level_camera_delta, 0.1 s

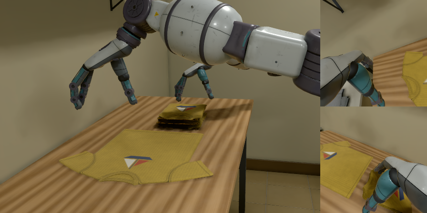R 135 379 1571, 0 95 -30, -97 8 24, 119, tips 21 -14 152, 30 130 154, 6 130 155. L -155 234 967, 0 100 0, 100 0 2, 119, tips 22 14 152, 30 -130 154, 6 -130 154. Base. Camera 1325, -1 26 97, 100 4 0

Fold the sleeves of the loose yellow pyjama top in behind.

R486498474506501498500i500500500 L500499500500500500500 B500500500
